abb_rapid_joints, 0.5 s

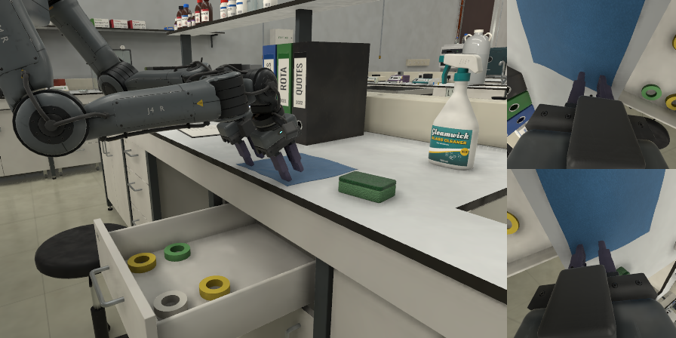R joints 11 0 -8 90 -19 -74 -77, 574 -149 279, 42 11 -90, 87 23 44, 27. L joints 28 5 -51 82 -19 -85 -7, 534 1 278, 42 12 -90, -87 -23 -44, 26. Torso joints 556. Base. Camera 265 -859 505, 29 92 -28, 95 -30 -2
T_ROB_R: MoveAbsJ [11.1,0.5,-7.6,90.2,-19.1,-74.4,-77.2], vmax, fine, tool0;
T_ROB_R: g_MoveTo 27.0;
T_ROB_L: MoveAbsJ [28.3,5.4,-51.0,82.0,-18.8,-85.0,-7.0], vmax, fine, tool0;
T_ROB_L: g_MoveTo 25.6;
Set_torso [556.3];
Set_base [0.0,0.0,0.0];

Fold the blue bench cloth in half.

T_ROB_R: MoveAbsJ [15.6,-1.8,-5.8,87.5,-20.9,-81.5,-77.8], vmax, fine, tool0;
T_ROB_R: g_MoveTo 27.6;
T_ROB_L: MoveAbsJ [26.8,1.1,-40.8,80.8,-23.0,-87.7,-12.6], vmax, fine, tool0;
T_ROB_L: g_MoveTo 26.0;
Set_base [-0.1,0.2,0.0];
